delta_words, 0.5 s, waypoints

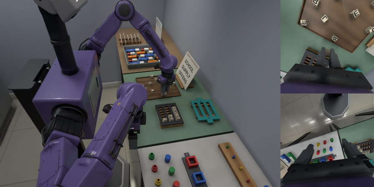R -22 583 389, 0 100 0, -3 0 100, 94. L 157 734 805, -1 100 0, 87 0 49, 17. Base. Camera 819, 1 69 73, 100 -1 0

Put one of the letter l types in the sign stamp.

R right 0 L right 45 down 4 near 77 cw 20 close 6 B500500500
